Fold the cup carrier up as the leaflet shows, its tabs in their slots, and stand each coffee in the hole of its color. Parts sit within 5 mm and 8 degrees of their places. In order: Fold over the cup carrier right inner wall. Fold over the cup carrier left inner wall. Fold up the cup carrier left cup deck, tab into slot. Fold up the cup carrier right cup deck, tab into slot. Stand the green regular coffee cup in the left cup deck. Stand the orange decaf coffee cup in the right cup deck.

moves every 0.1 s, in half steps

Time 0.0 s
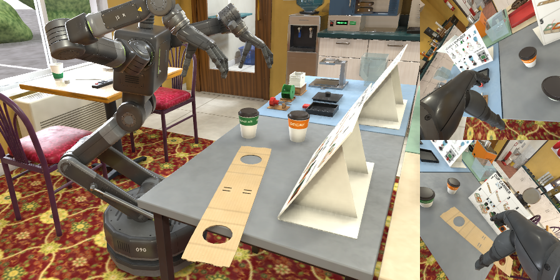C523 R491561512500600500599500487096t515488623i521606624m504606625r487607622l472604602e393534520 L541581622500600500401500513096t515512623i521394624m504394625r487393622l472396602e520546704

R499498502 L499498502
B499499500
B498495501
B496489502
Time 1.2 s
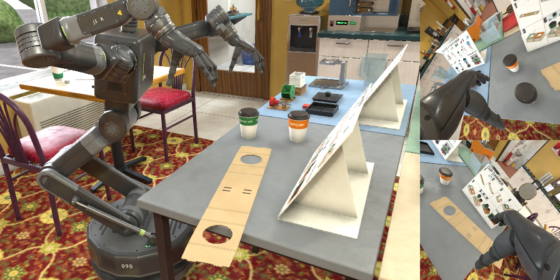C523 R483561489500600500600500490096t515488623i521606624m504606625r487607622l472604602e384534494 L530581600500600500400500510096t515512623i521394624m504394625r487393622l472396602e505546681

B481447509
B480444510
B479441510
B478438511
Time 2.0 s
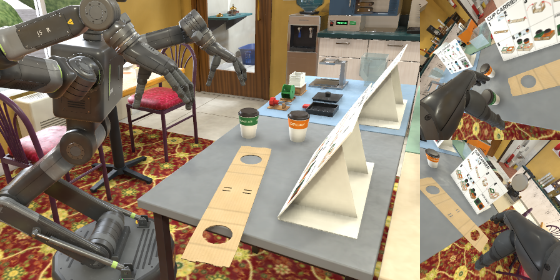C523 R469561445500600500600500497096t515488623i521606624m504606625r487607622l472604602e370534443 L509581558500600500400500504096t515512623i521394624m504394625r487393622l472396602e479546638

B477435511
B477435511
B477435511
B477437511
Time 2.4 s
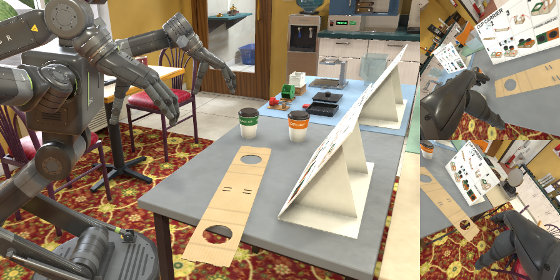C523 R461561417500600500600500500096t515488623i521606624m504606625r487607622l472604602e364534416 L497581532500600500400500500096t515512623i521394624m504394625r487393622l472396602e466546614

B478440511
B479442510
B481444509
B482447509
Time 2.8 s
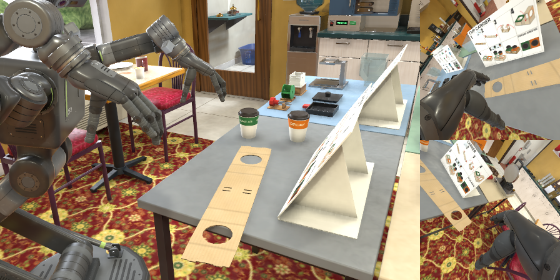C523 R456561396500600500600500503096t515488623i521606624m504606625r487607622l472604602e359534391 L489580512500600500400500497096t515512623i521394624m504394625r487393622l472396602e455546592

B483452509
B484455508
B485460507
B487464506
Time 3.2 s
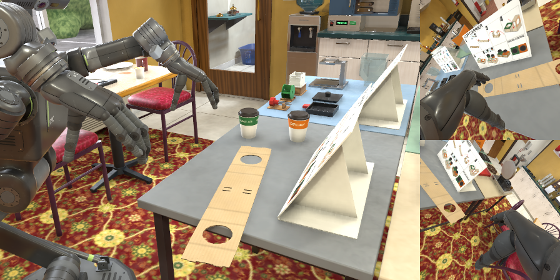C523 R453561379500600500600500505096t515488623i521606624m504606625r487607622l472604602e356534371 L483581496500600500400500495096t515512623i521394624m504394625r487393622l472396602e447546574

B489469505
B491474504
B492480504
B494485503
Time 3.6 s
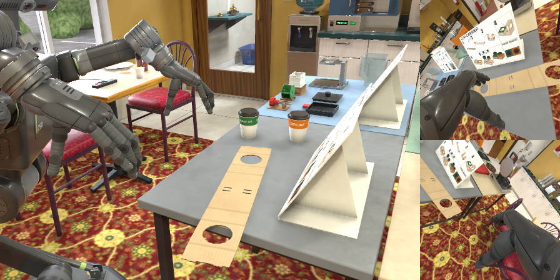C523 R452561370500600500600500507096t515488623i521606624m504606625r487607622l472604602e354534359 L480581487500600500400500493096t515512623i521394624m504394625r487393622l472396602e443546564

B496490502
hold
hold
hold
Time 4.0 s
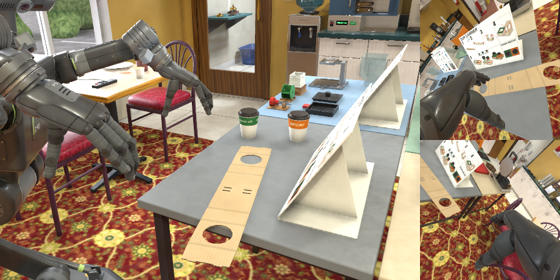C523 R451561368500600500600500507096t515488623i521606624m504606625r487607622l472604602e353534357 L479580485500600500400500493096t515512623i521394624m504394625r487393622l472396602e442546562

hold
hold
hold
hold
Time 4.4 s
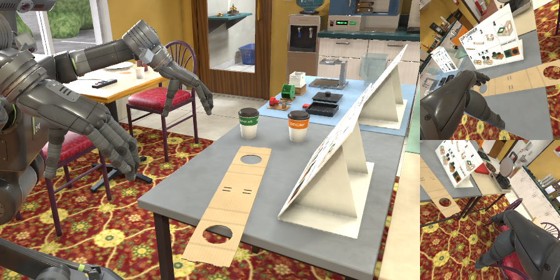C523 R451561368500600500600500507096t515488623i521606624m504606625r487607622l472604602e353534357 L479581485500600500400500493096t515512623i521394624m504394625r487393622l472396602e442546561

hold
hold
Li499500500m500505500r500501500
Li497500500m500529496r500518501l500506503
Li496500500m501553477r501548490l503533506
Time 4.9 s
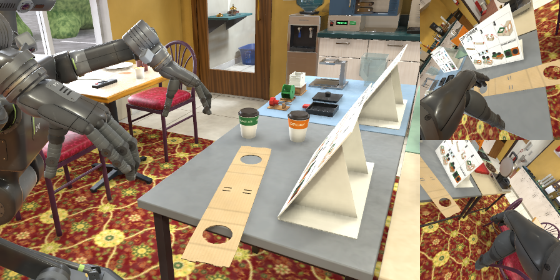C523 R451561368500600500600500507096t515488623i521606624m504606625r487607622l472604602e353534357 L479581485500600500400500493096t515512623i520394624m504404625r488398622l472397603e442546561

Li495500500m502552460r502562461l507559489
Lm502530456r502543450l507556460
Lm501510472r501517462l502529455
Lm500501489r501502481l501505472
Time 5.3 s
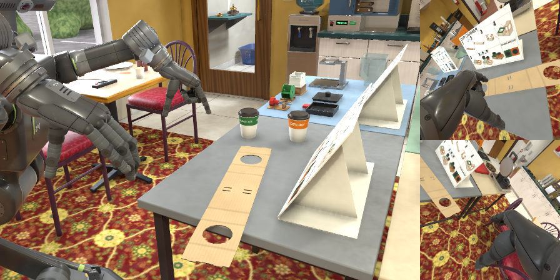C523 R451561368500600500600500507096t515488623i521606624m504606625r487607622l472604602e353534357 L479581485500600500400500493072t515512623i515395624m506456578r490460574l478463571e442546561

Lm500501497
Lr500499496l501500498
Lr500500498l501500498
hold
Ri499500500m500495500r500499500 Ll500500498
Ri497500500m500471496r500482501l500495503
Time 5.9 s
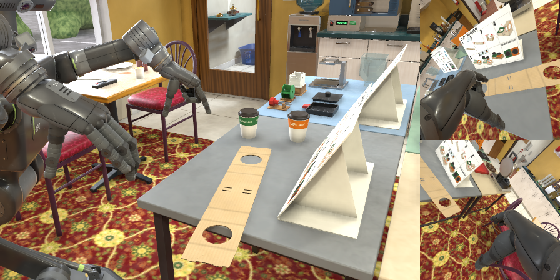C523 R451561368500600500600500507096t515488623i521606624m504605625r487606622l472604602e353534357 L479581485500600500400500493072t515512623i515395624m506457575r490460566l479461561e442546561

Ri495500500m501447477r501452490l503467506
Rm502448460r502438461l507440489
Ri497500500m502470456r502457450l507443460
Rm501490472l502472455
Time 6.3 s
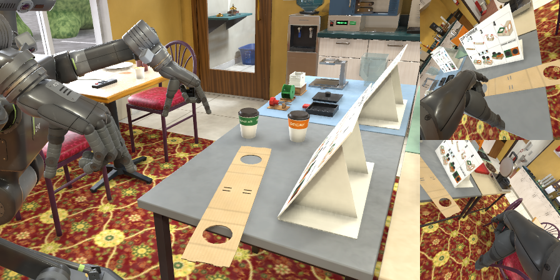C523 R451561368500600500600500507072t515488623i516604624m506546586r489542586l478543591e353534357 L479581485500600500400500493072t515512623i515395624m506457575r490460566l479461560e442546561

Rm500499489r501498481
Rm500499497l500503491
Rr500500495l501500496
hold
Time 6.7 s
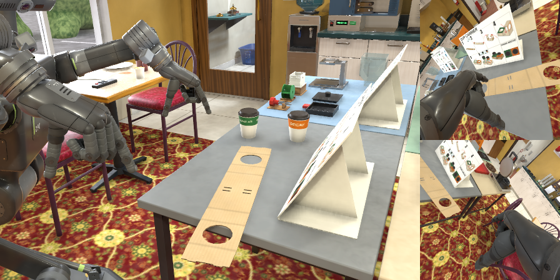C523 R451561368500600500600500507072t515488623i515605624m506544575r490540567l478540562e353534357 L479581485500600500400500493072t515512623i515395624m506457575r490460566l479461560e442546561

hold
Rt500505501i500491501 L507510514500502500500t500495502i500511502
Rt500510501i500485501 L520522529500506500500t500490501i500516500
Rt500512501i500485497 L534540546500510500500t500489501i500516496
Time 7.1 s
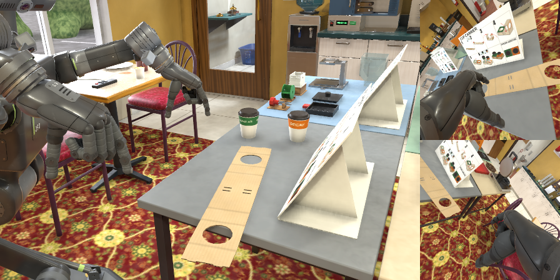C523 R451561368500600500600500507062t515493624i515596625m506543575r490540566l479539560e353534357 L481583487500600500400500495061t515507624i515405625m506457575r490460566l479461560e442548564

Rt500511499i500487489 L545550557500514500500t500489500i500512489
Rt500511493i501487483 L551560567500516500500t500490495i501511484
Rt500512486i501490487 L553560567498516499500t500489489i501510488
Rt500511484i501490493 L553560567498516499500t500488483i501510493
